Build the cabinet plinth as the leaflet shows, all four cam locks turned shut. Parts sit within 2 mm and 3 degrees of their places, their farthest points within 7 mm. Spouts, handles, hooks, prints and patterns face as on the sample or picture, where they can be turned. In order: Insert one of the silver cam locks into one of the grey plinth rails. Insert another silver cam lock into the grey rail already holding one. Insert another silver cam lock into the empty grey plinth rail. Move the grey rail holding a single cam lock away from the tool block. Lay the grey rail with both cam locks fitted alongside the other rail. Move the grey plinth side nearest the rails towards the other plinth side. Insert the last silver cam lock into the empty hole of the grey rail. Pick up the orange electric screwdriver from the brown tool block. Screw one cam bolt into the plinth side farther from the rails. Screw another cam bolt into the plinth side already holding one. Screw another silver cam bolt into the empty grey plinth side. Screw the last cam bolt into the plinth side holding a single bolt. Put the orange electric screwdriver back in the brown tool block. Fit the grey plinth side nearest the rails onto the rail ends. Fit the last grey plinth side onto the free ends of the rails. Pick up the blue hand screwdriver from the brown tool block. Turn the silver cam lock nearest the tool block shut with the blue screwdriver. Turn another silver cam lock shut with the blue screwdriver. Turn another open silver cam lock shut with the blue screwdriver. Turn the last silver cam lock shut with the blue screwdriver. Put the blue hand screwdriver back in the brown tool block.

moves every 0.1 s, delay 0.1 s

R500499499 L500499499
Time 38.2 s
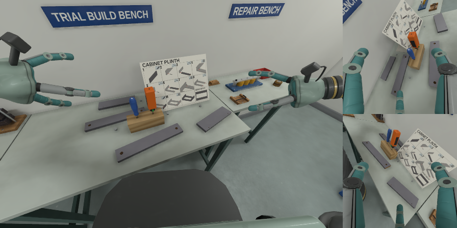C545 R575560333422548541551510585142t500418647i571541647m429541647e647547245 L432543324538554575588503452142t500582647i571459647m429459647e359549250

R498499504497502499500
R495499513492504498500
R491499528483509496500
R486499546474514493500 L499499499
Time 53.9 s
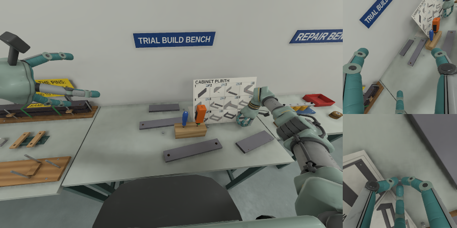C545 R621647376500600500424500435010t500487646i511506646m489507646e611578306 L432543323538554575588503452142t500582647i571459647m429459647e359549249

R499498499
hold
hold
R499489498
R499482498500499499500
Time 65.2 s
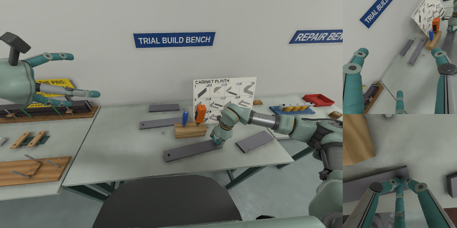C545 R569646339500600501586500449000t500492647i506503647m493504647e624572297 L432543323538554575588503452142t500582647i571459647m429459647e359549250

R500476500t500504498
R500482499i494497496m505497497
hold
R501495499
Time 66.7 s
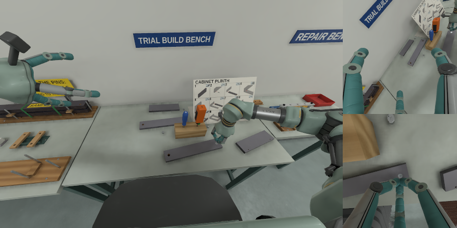C545 R569640339500600501586501449000t500492647i506504647m493504647e624559299 L432543323538554575588503452142t500582647i571459647m429459647e359549250

Re492472511
R500498499e489470512 Le500500501
Re489470511
Re485469513
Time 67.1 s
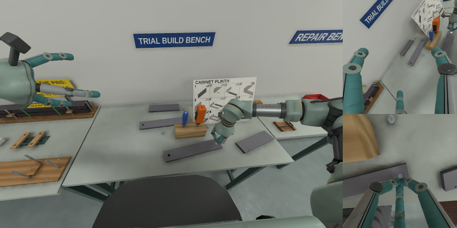C545 R569640339500600501586501449000t500492647i506504647m493504647e621550302 L432543323538554575588503452142t500582647i571459647m429459647e359549250

Re485469512
Re483469512
Re480469513
Rt500503498m504497497e478470513
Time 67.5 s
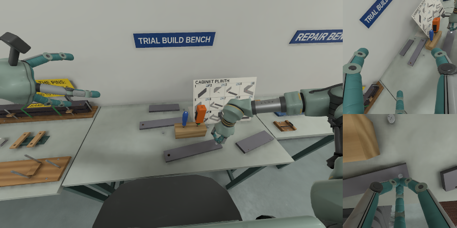C545 R569640339500600501586501449000t500492647i506504647m493504647e618543305 L432543323538554575588503452142t500582647i571459647m429459647e359549250

hold
hold
hold
Ri495498497
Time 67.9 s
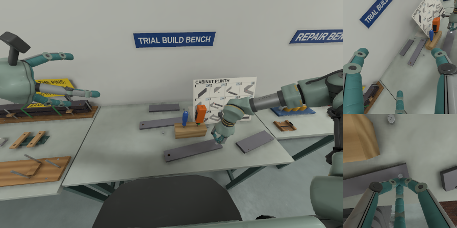C545 R569640339500600501586501449000t500492647i506503647m493503647e613534308 L432543323538554575588503452142t500582647i571459647m429459647e359549250

hold
hold
hold
R500499500502505502500t500501499i497499498m502498498
R501499500505511503500t500494499i505503499m495502499e514512491
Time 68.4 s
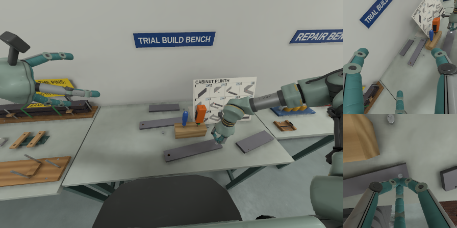C545 R569640339500600501586501449000t500492647i506503647m493503647e613534308 L432543323538554575588503452142t500582647i571459647m429459647e359549250

R502499502510521506500t500486500i512508500m488506500e528524480
R503499504514530509500t500485500i514509500m487508500e537538471
R505499511517540512500t500490501i511507501e538544467
R507499520517548514500t500496500i506503500e531543471
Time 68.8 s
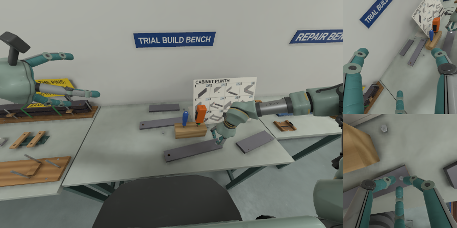C545 R569640340494599512572512431024t500479646i516510647m483509646e620540303 L433543323538554575588503452142t500582647i571459647m429459647e359549250

R509499534513555515500i502501500m499501501e516532484
R510499546508559516500
R509500556501561515500t500501500
R506500561495561513500i499499500m501500500
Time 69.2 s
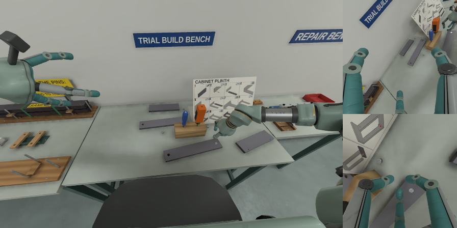C545 R571640352491595530518531407030t500477646i520512647m480511647e627551296 L432543323538554575588503452142t500582647i571459647m429459647e359549251

R501500560489559510500
R494500552484556507500
R486499535481551505500
R479498518480544503500
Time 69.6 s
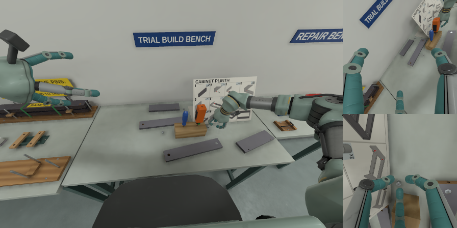C545 R572640371498598521454518413028t500478646i519511647m480511647e617556306 L432542323538554575588503452142t500582647i571459647m429459647e359549250

R478498504483533502500
R480499496487523501500
R487499494492514501500
hold
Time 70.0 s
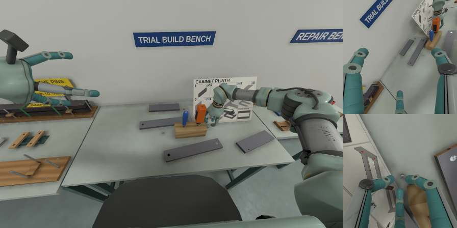C545 R566640372500600502425502433028t500478646i519511647m480511647e604557315 L433542323538554575588503452142t500582647i571459647m429459647e359549250

hold
hold
hold
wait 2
R501506499
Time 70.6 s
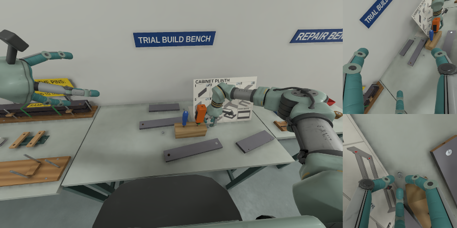C545 R564640372500600500423500437028t500478646i519511647m480511647e602557317 L432542323538554575588503452142t500582647i571459647m429459647e359549250

R502512499
R502517499
R502516499e494509502
R501515499e493508503
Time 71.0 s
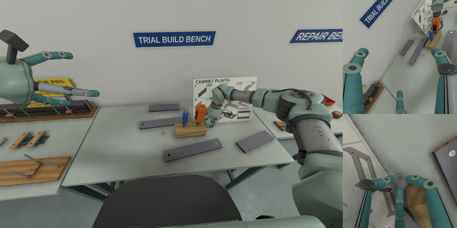C545 R565643372500600500423500436028t500478646i519511647m480511647e602559317 L432542323538554575588503452142t500582647i571459647m429459647e359549250

R501513499
R500512499
R500511498
hold
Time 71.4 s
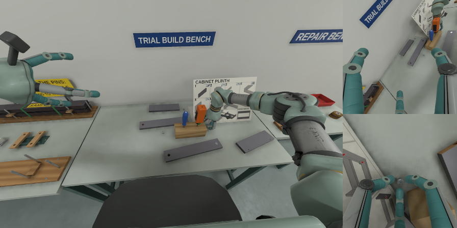C545 R565649372500600500423500436028t500478646i519511647m480511647e601562317 L432543323538554575588503452142t500582647i571459647m429459647e359549250

R501503499
hold
R501501499
hold
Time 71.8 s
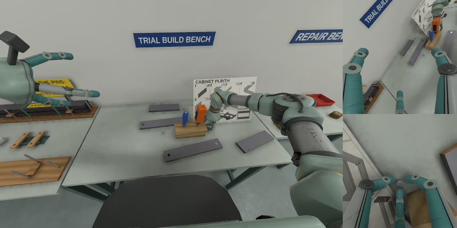C545 R565650372500600500423500436028t500478646i519511647m481511647e600563318 L432543323538554575588503452142t500582647i571459647m429459647e359549250

hold
R501498499
R501496499t500504500i497498500m504498500
R501495499i496497500
Rt500505500i496497500m504497500
Rt500505500i496497500m504497500
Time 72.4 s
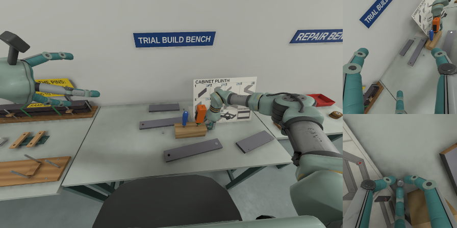C545 R565650372500600500423500436020t500482646i516509647m484509647e600562317 L433543323538554575588503452142t500582647i571459647m429459647e359549250

Rt500504500i496498500m504497500
Rt500504500i495498500m505498500
Rt500504500i495498500m505498500
Rt500505500i495497500m505498500
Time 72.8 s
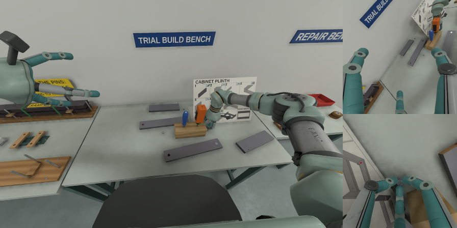C545 R565649372500600500423500436012t500486647i512507647m488507647e601562317 L433543323538554575588503452142t500582647i571459647m429459647e359549250

Rt500501499i497498498m503498498
Rt500504497i493496495m507496495
Ri492495495m508495495
R500496498t500505497i493496496m507496496
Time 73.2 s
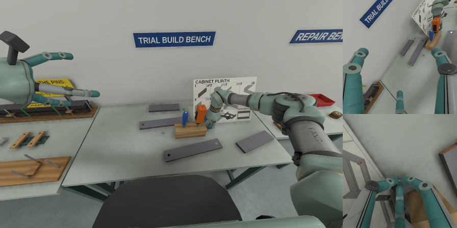C545 R565649372500600500423500436010t500486646i511506647m489506647e601562317 L432543323538554575588503452142t500582647i571459647m429459647e359549250

R500493498t500505498
R501490498
R501490499
hold
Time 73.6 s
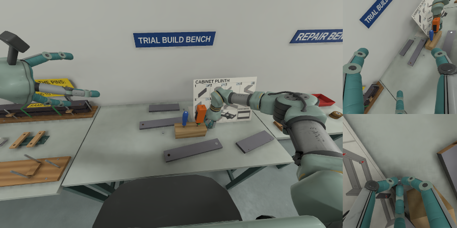C545 R565648372500600500423500436010t500487646i511506646m489506646e601561317 L433543323538554575588503452142t500582647i571459647m429459647e359549250

hold
hold
hold
R501490498
R502482496502499502500
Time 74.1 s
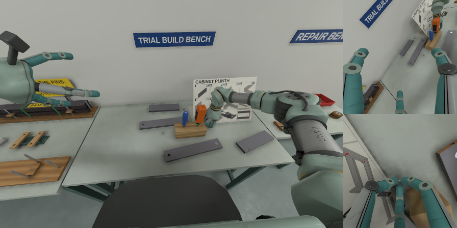C545 R565647372500600500423500436010t500487646i511506646m489506646e601560317 L432543323538554575588503452142t500582647i571459647m429459647e359549250

R507475490506496506500
R512473482511492512500
R514474471517488518500
R511474462522484523500
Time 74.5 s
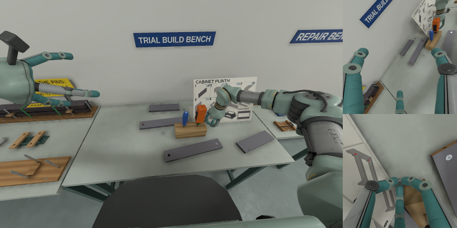C545 R567639368490599509428499431010t500487646i511506646m489506646e614557308 L433543323539554575588503452142t500582647i571459647m429459647e359549249

R496476453526480524500
R476477449527477522500
R454480450524478515500
R438485454519479509500
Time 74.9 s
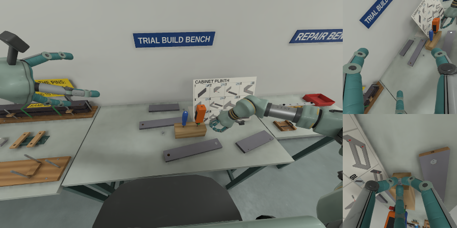C545 R564632356465589528442504418010t500487646i511506646m489506646e629559292 L432543323538554575588503452142t500582647i571459647m429459647e358549250

R428490459513482502500e489507514
R424495462508483497500
R422499465504485492500
R422502466501485488500
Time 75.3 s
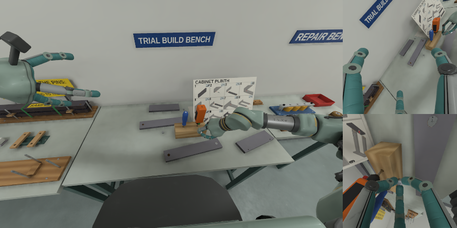C545 R542630343457584533460515410010t500487646i511506646m489506646e630562292 L432543324538554575588503452142t500582647i571459647m429459647e359549250

R423504466497485483500e422497571
R424506466493485480500e404488573
R427509465488485475500e388481569
R433512466485486472500e381484556
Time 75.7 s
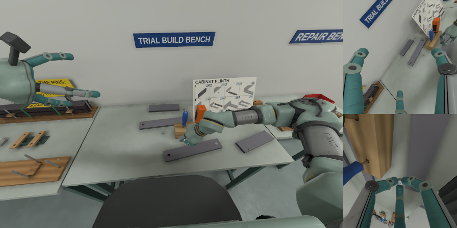C545 R517632332468592523479517404010t500487646i511506646m489506646e608562312 L432543323538554575588503453142t500582647i571459647m429459647e359549250

R445512468484487473500e391485540
R458512473485489477500e409492524 Le500500500
R474514480489493484500
R487513488493496490500
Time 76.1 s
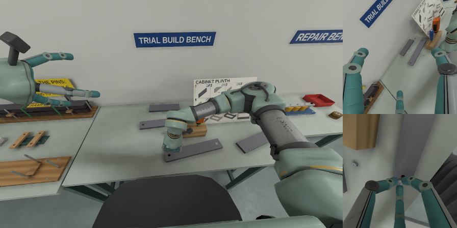C545 R501637322494600504495504400010t500487646i511506646m489506646e575557327 L433543323538554575588503453142t500582647i571459647m429459647e360549250

R496510494
R500506497
hold
hold
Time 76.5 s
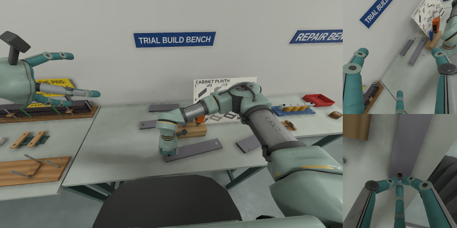C545 R499640320500600500498500400010t500487646i511506646m489506646e565559329 L433543323538554575588503452142t500582647i571459647m429459647e359549250

hold
hold
hold
hold
hold
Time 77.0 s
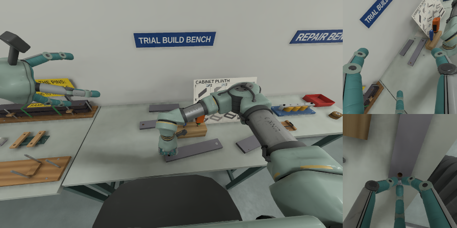C545 R498640320500600500498500400010t500487646i511506646m489506646e565559329 L433543323538554575588503452142t500582647i571459647m429459647e359549250

hold
hold
Rm506497497
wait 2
R503504499500498500500
R504509500500496500500
R504512500
R503510500
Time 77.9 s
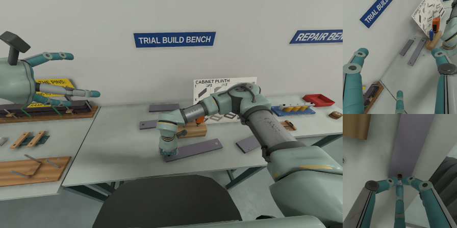C545 R499642320500600500500500400010t500487646i511506646m489506646e565559329 L433543323538554575588503452142t500582647i571459647m429459647e360549250

R502508499
R501507499
R501507499
R501506499
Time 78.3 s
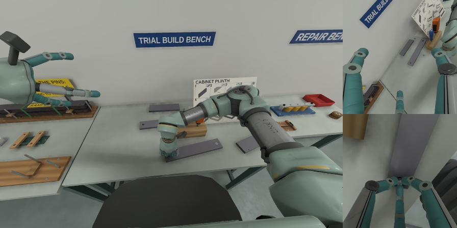C545 R499645320500600500501500400010t500487646i511506646m489506646e565562328 L433543323538554575588503452142t500582647i571459647m429459647e359549250

R501504499
hold
hold
hold
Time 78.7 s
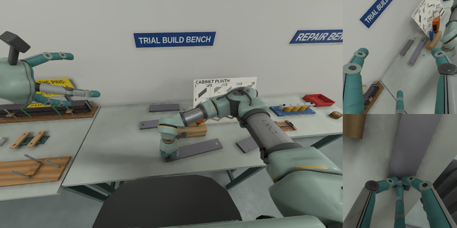C545 R499647320500600500501500400011t500486647i512506647m488506647e565563328 L433543323538554575588503452142t500582647i571459647m429459647e360549250

hold
Rt500503499i497498499m503498499
Rt500501500i499500500m501500500
Rt500498500i501501500m499501500
Rt500497500i502501500m498501500
Rt500497499i503502499m497502499
hold
Rt500499500
Rm498501500
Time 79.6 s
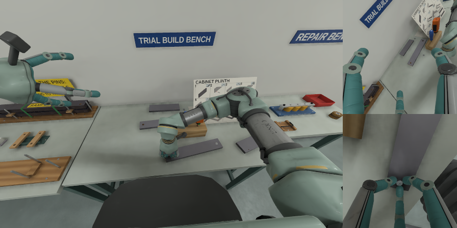C545 R499647320500600500501500400016t500483646i514508646m486508646e565563328 L433543323538554575588503452142t500582647i571459647m429459647e359549250

Rt500499501
hold
R501497499
R501495500
R501492500
R501491500
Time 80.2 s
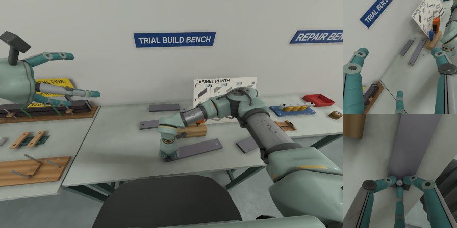C545 R499646320500600500501500400019t500482647i515508646m484509646e565563328 L433543323538554575588503452142t500582647i571459647m429459647e359549250

R500492499
R500494499
hold
hold
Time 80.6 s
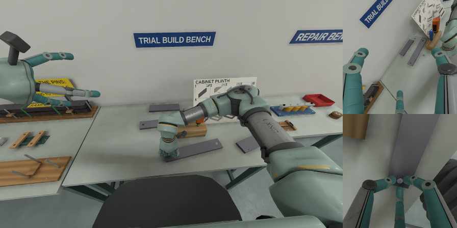C545 R499644320500600500501500400019t500482647i515508646m484509646e565561328 L433543323538554575588503452142t500582647i571459647m429459647e359549250

Rt500505500i497498501m504498501
hold
Rt500506500i496498500m504498500
Rt500506500i495497500m505497500
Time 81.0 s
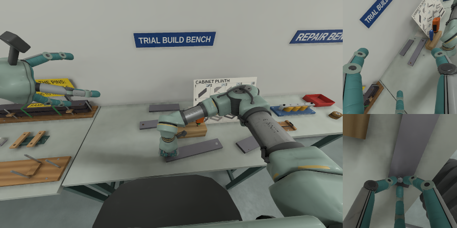C545 R499644320500600500501500400013t500486647i513507647m487507647e565561328 L433543323538554575588503452142t500582647i571459647m429459647e360549250

Rt500505500i495497500m505497500
Rt500506500i495497500m505497500
Rt500506500i495497500m506497500
Rt500502499i498499499m503499499
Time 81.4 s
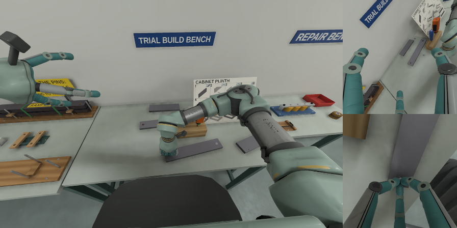C545 R499644321500600500501500400002t500492647i508505647m491505647e565561328 L433543323538554575588503452142t500582647i571459647m429459647e359549250

R502501499t500505498i494496497m507496497
R502504499t500506497i493496496m507496496
R502506499t500506498
R501507499
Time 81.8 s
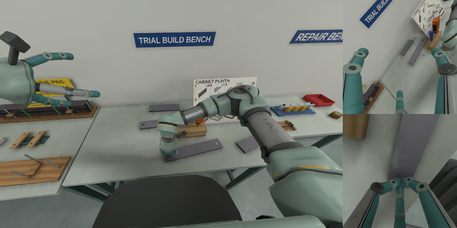C545 R499645321500600500501500400000t500493647i507504647m494504647e565562328 L433543323538554575588503452142t500582647i571459647m429459647e360549250

R501507499
R501507499
hold
hold
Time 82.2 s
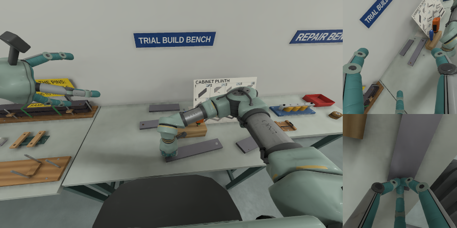C545 R499647321500600500501500400000t500494647i507504647m494505647e565563328 L433543323538554575588503452142t500582647i571459647m429459647e360549250

R501499498t500507496i491494495m509494495
R501491498
R501484498
R501477499
R501479499
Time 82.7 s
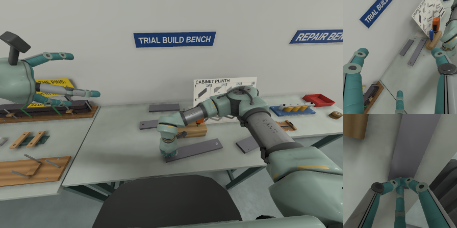C545 R499644320500600500501500400000t500494647i506504647m494504647e565562328 L433543323538554575588503452142t500582647i571459647m429459647e360549250

R501485499
hold
hold
hold
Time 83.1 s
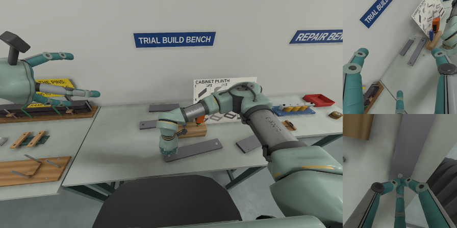C545 R499640321500600500501500400000t500494647i506504647m494504647e565559329 L433543323538554575588503452142t500582647i571459647m429459647e359549250

Rt500504498i494496497m506496497
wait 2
R502494499502500502500 L506506501498500499500t500492500i493504500m507504500
R502489498503500504500i494497497 L511515505496499499500t500488500i489506500m511506500
R502483498504500505500 L520531511492498497500t500489500i490506500m510506500
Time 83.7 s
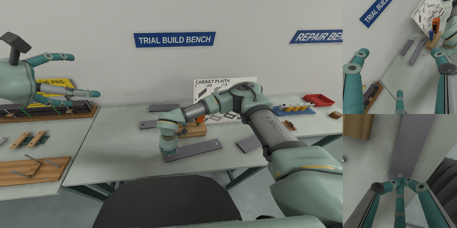C545 R499639321499600501501501400000t500493647i507504647m494504648e566558329 L433544323539555574588502452140t500578647i567461647m433461647e360549250

R503478498504500505500m506497497 L528543516489498496500t500491500i491505500m509505500
R503473499504500504500 L535554521486497494500t500494500i490506500m510506500
R503469498503500504500 L539561525484497493500t500495500i490506500m510506500
R502466498500499502500 L541565527483496491500t500495500i491506500m509505500
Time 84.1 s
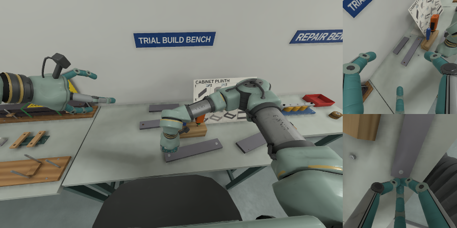C545 R499632320494600505501505400000t500494647i507504647m494504648e569555328 L441558329540562568589492455113t500566647i555468647m445468647e362553259

R502466498498500499500t500504498 L541566529482496490500t500493500i490506500m510505500
R501468498497500497500 L541566530482496490500t500492500i490506500m510506500
R501472497497500495500m505497497 L541565532481496490500t500492500i490505500m510506500
R501477497497500495500i495497497 L541565533481496490500t500492500i490506500m510506500
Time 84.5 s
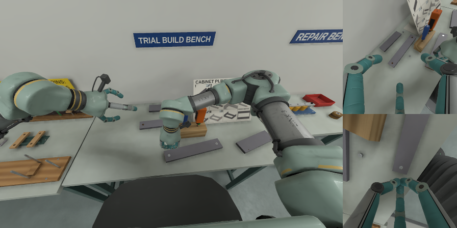C545 R500622320495600504501504400000t500493647i507504647m494504648e571548328 L454580338544569557589474462090t500558647i544475647m456475647e369564274

R502482497497500495500 L541565534480497491500t500492500i490506500m510506500
R502488498 L542565534479497493500t500491500i489506500m511506500
L542565534478496496500t500491500i489506500m511506500
L543565532476495502500t500489500i489506500m511506500
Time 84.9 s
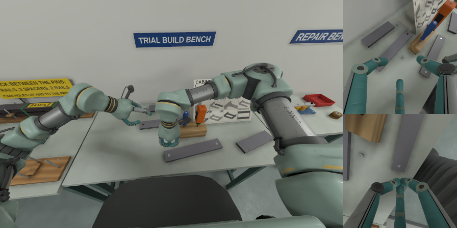C545 R500617319500600501501501400000t500493647i507504647m494504648e568543328 L467601349550576541587458473066t500548647i532482647m468481647e381577286

R501498498 L542566529475494508500t500488500i489506500m511507500
L542565523474493517500t500487500i495503500m505503500
L540563517475492525500t500487500i495503500m505503500
L535554509478492531500t500487500
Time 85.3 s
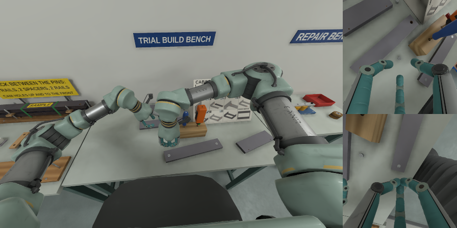C545 R500617319500600501501501400000t500493647i507504647m494504648e568542328 L482626359537591517593464493039t500532647i522487647m478487647e406582305

L528545504482492532500t500496498i493504497m508504497
L520532501487494528500t500486493i480512489m520512489
L513521499492495521500t500495499i495503498m505503498
Rt500503498 L507511499496497513500t500486496i487508493m513508493
